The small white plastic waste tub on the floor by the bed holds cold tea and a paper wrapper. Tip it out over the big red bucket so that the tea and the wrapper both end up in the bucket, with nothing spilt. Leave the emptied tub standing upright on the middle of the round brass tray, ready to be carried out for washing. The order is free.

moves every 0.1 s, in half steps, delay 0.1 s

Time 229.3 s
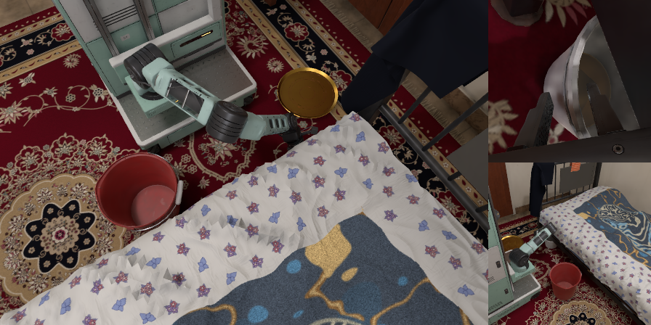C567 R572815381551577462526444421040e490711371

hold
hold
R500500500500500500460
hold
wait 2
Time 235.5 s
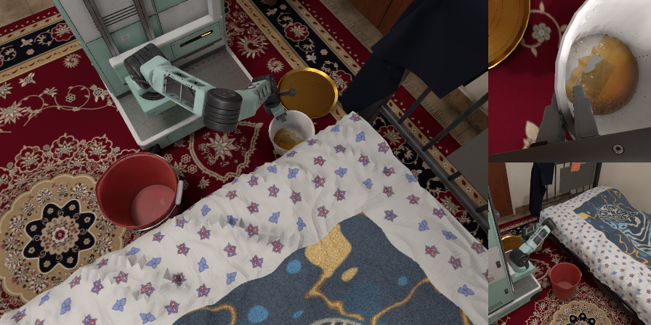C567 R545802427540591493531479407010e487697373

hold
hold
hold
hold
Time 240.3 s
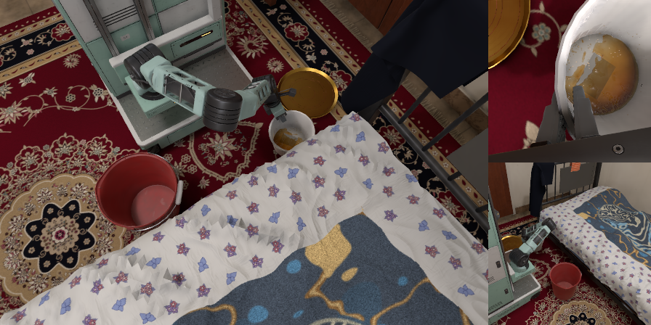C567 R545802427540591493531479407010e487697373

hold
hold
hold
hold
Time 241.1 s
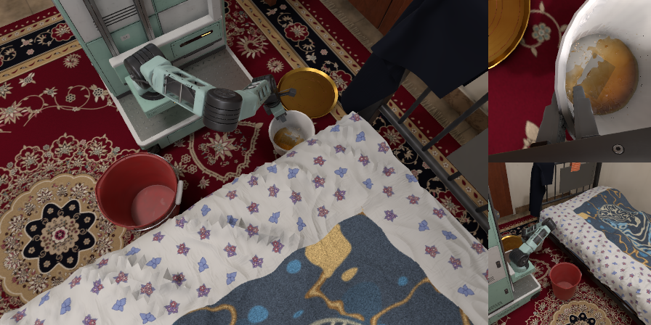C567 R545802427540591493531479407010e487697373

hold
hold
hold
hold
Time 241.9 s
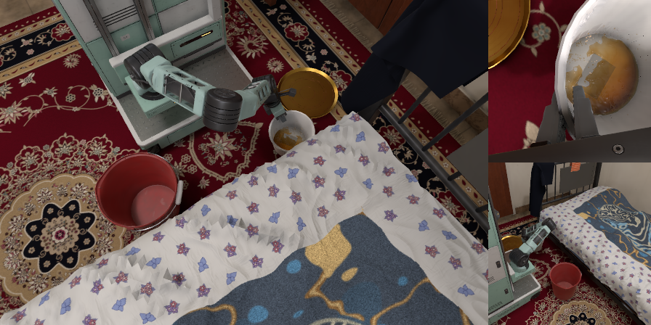C567 R545802427540591493531479407010e487697373

hold
hold
hold
hold
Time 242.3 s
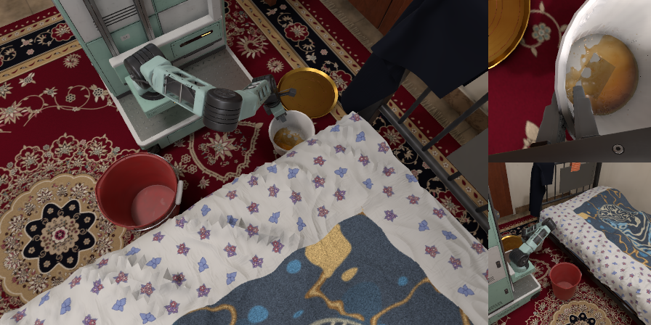C567 R545802427540591493531479407010e487697373

hold
hold
hold
hold
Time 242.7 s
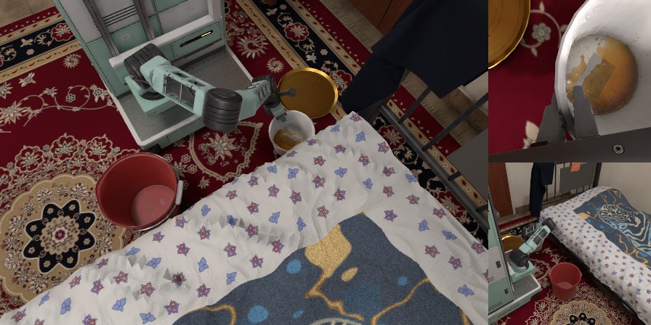C567 R545802427540591493531479407010e487697373

hold
hold
hold
hold
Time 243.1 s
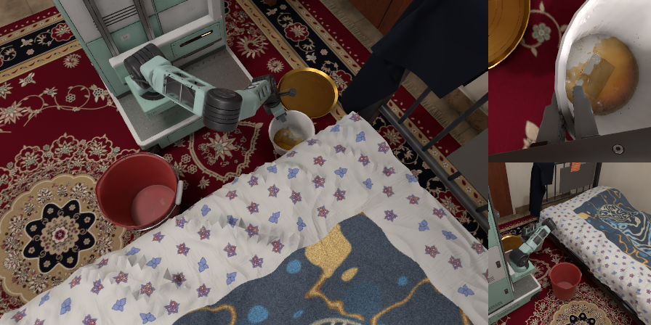C567 R545802427540591493531479407010e487697373

hold
hold
hold
hold
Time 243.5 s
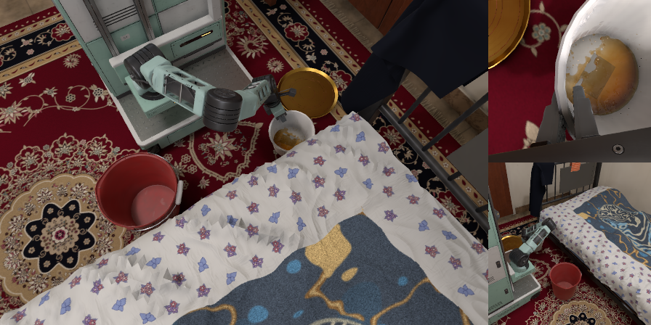C567 R545802427540591493531479407010e487697373

hold
hold
hold
hold
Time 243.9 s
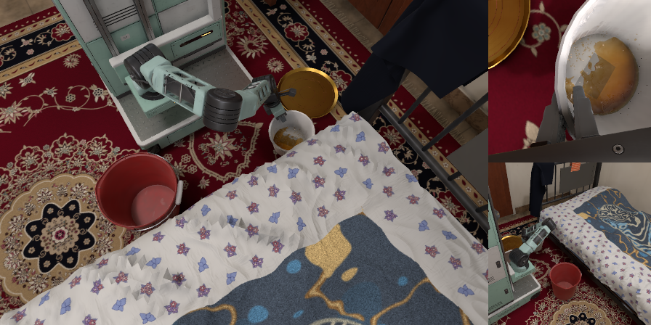C567 R545802427540591493531479407010e487697373

hold
hold
hold
hold
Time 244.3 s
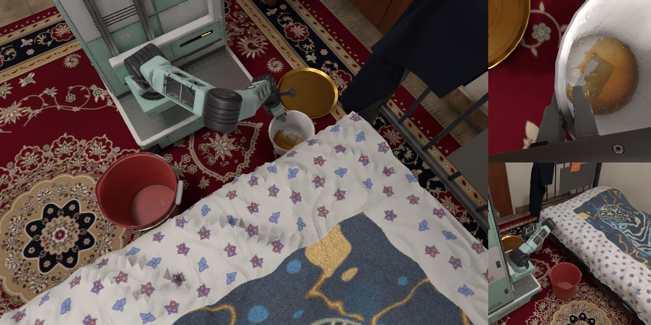C567 R545802427540591493531479407010e487697373

Re500482508
Re505470522
Re505458530
R498498498498500500500e503458530
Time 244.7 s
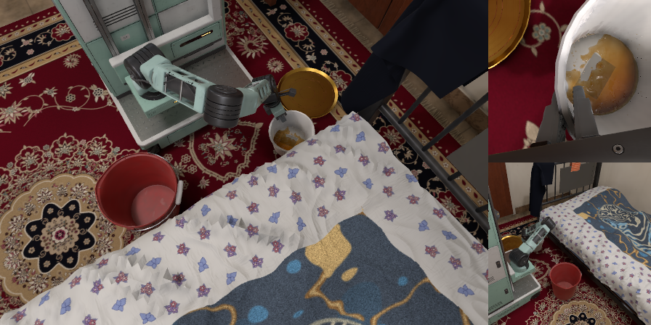C567 R545802428540591493532479407010e488695375

R492496496496496500500e499464520
R484492491494492502500
R475486487494486502500
R465482482494480502500
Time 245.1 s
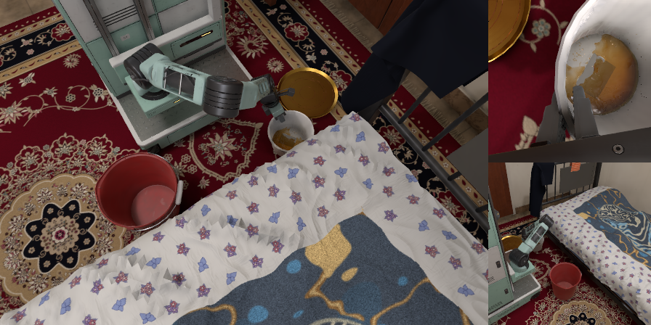C567 R543801426539592493535478409010e488689379

R455476474494474500500
R446470471494468502500
R438466465494464502500
R434464461494462502500
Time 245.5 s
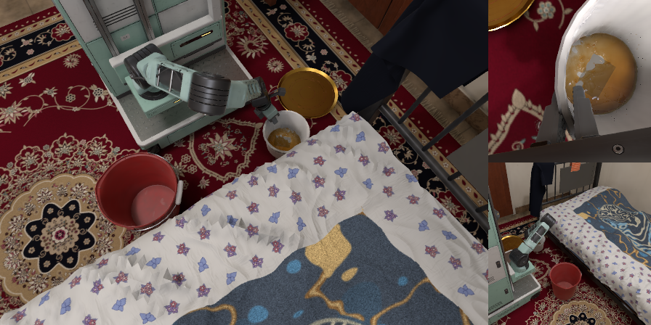C567 R535796422540592497550476417010e479681376

R434462457494460502500
R438462457494460502500
R438462455494460502500
R440464455496460502500
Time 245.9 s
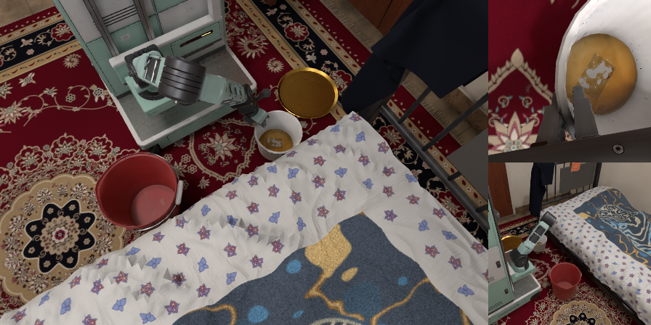C567 R520787412537593506574474438010e464666375

R442464455496462502500
R444464453498460500500
R448462453498460498500
R450462452498460498500
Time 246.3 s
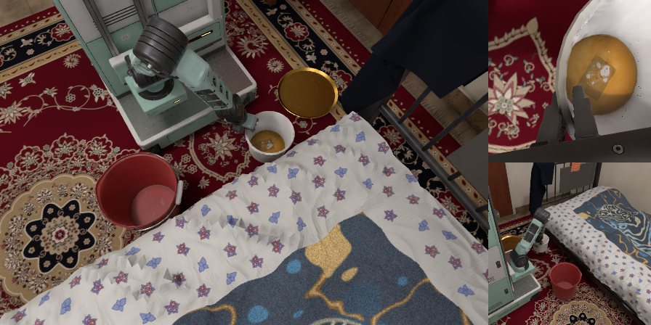C567 R508780402533593516589474462010e453651388

R450462452498460500500
R450462452500462500500
R450460450500462500500
R447460449498464500500
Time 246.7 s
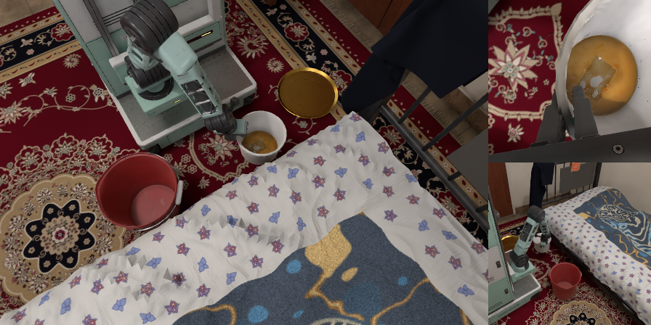C567 R498771392528593524596474488010e448643397

R443456447498468500500
R441452445500470500500
R437446441500472500500
R433444439498474500500
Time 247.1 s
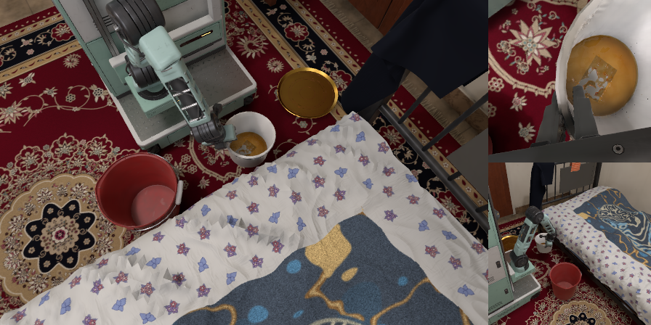C567 R486762381521593530596475511010e441640400

R429442439498478498500
R425440438500480498500
R425438438500480500500
R423440438500480500500
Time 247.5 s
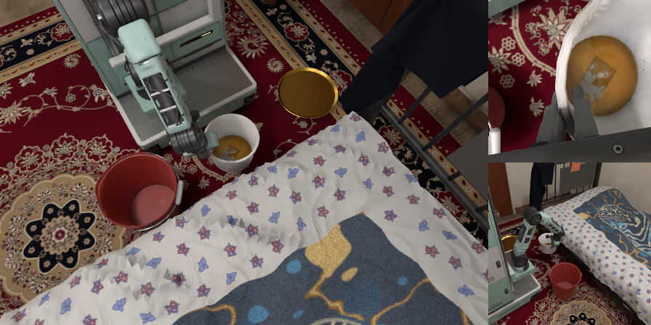C567 R473751370517593532593474525010e433637403

R421446440500480500500
R417452440498482502500
R413458442498486504500
R409466446498490504500
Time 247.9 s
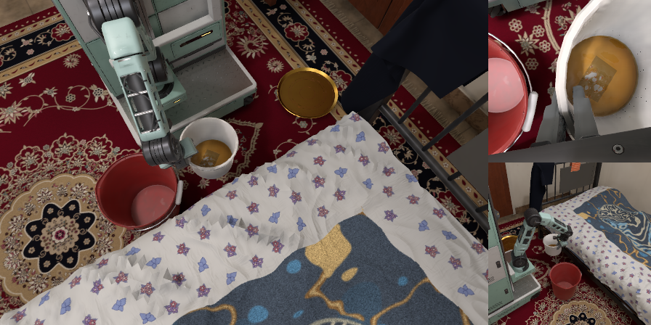C567 R455738355510594534589476540010e428637403

R403474449496492506500
R397480449496492508500
R393484451496494508500
R394488453494494508500
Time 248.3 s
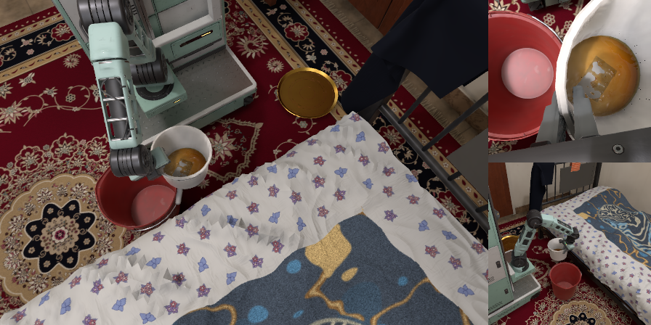C567 R434733344503594533587481545010e425638400

R394486453493496510500
R392484453493496512500
R392482453493496514500
R392482455493494516500
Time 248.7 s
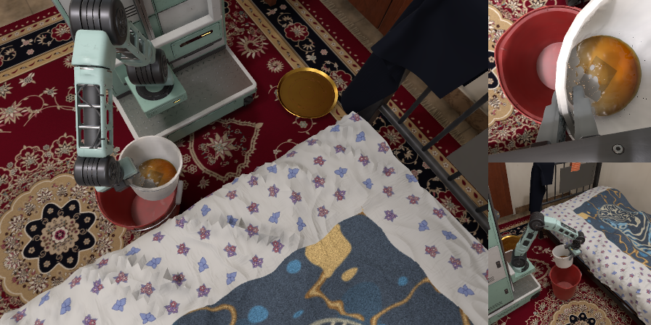C567 R415730335496596529587489549010e421639396

R390480455491494516500
R390478455489496519500
R392476457487496521500
R398476461487496521500
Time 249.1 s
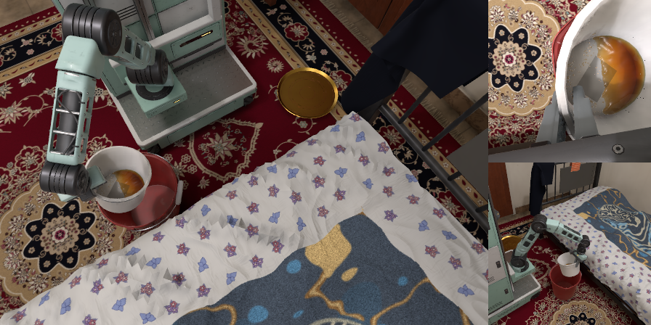C567 R392726325483596522585503552010e417641391

R410476466485496523500
R429476473485496525500
R451474482483496527500
R476474493483498527500
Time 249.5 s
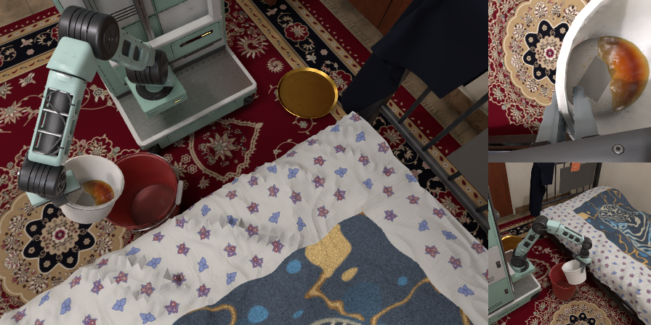C567 R373721318467594512582522553010e415642390

R496474502481500531500
R515474511480500531500
R527476517478498533500
R533476522480500533500
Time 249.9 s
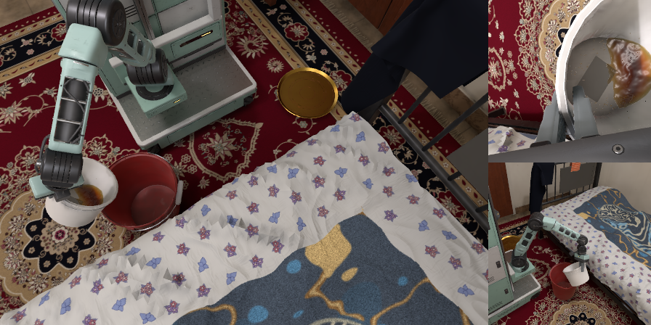C567 R371715318445584497573549548010e420639397

R537480524480502533500
R539482524480502533500
R539486524481500531500
R541488526481500531500
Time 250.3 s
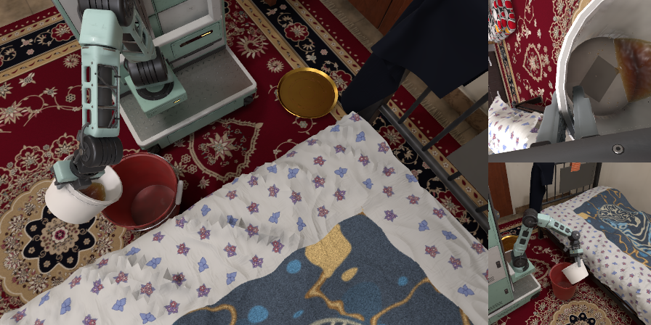C567 R379711323427567486558571539010e425635407

R541490528481500531500
R543490528481500531500
R543494528481502531500
R543496528481502531500
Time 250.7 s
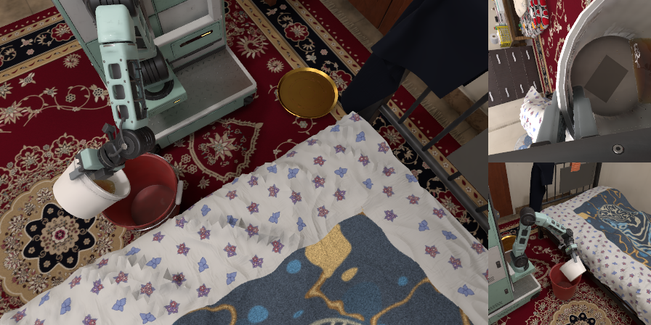C567 R387709328415547478541587528010e428634411

R543496528481500531500
R541496528481500529500
R541496528481502527500
R543498526483502527500
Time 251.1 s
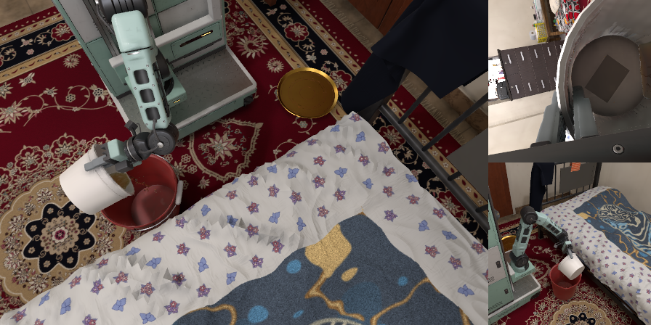C567 R395708333408527473523596517010e433635409

R543498526483500529500
R543500528481500529500
R546500530481500529500
R548502532481502531500
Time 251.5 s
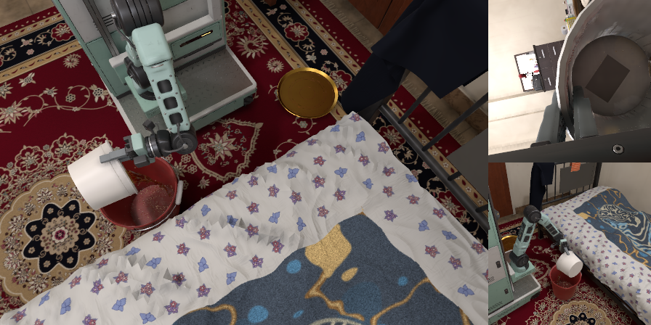C567 R405708340404502471502600502010e441638404

R550504532480502533500
R550506532480500533500
R546508530481500531500e569540477
R541508528483500527500e572540488
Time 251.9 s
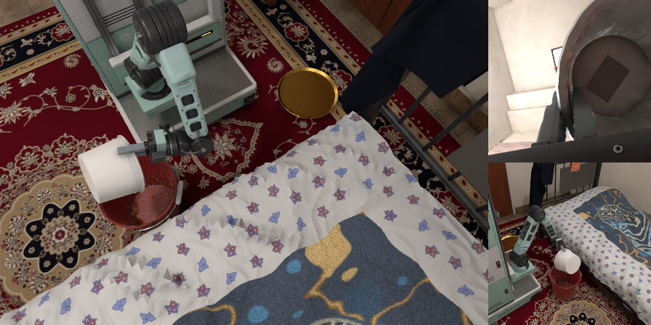C567 R415708346407477473479597488010e453645397

R535508522485502523500e568538499
R527506519489502517500e556530505
R519506513493500512500e540520508
R510504507496500508500e524510507
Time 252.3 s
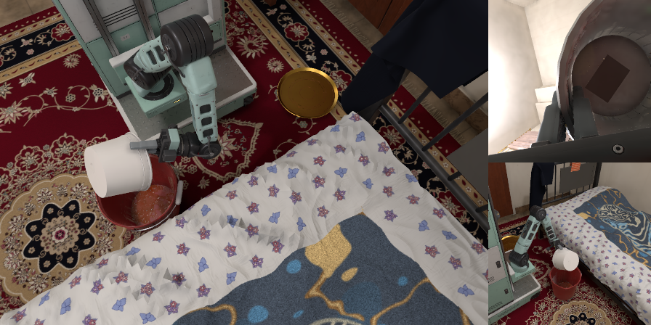C567 R421710350411462476466592480010e468654395

R504502504
hold
hold
hold
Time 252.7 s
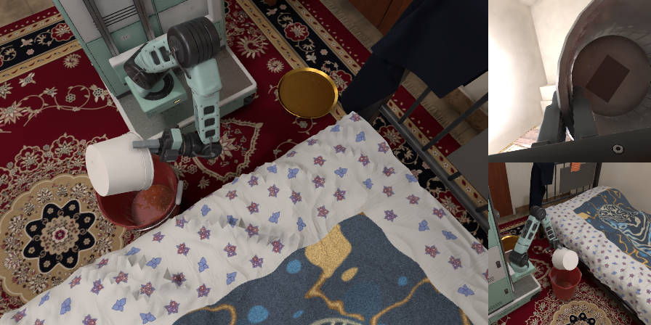C567 R423710351412459477463591479010e471656396

hold
hold
hold
hold
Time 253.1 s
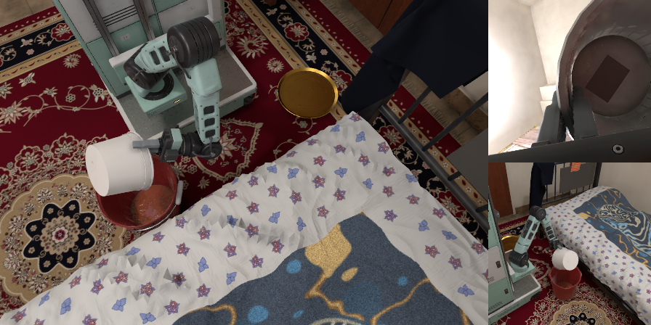C567 R422710351412459477463591479010e471656396

hold
hold
hold
hold
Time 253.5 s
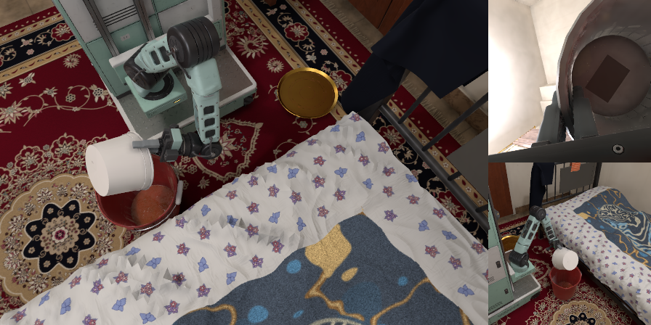C567 R422710351412459477463591479010e471656396

hold
hold
hold
hold
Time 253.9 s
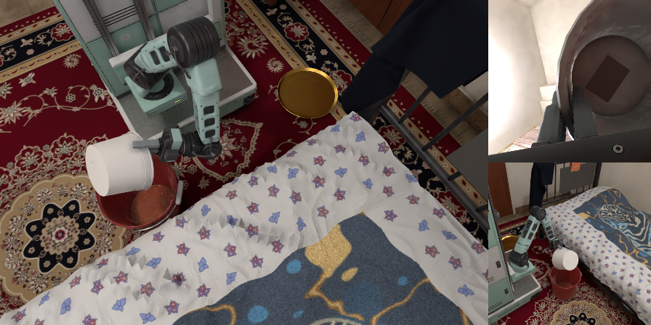C567 R422710351412459477463591479010e471656396

hold
hold
hold
hold
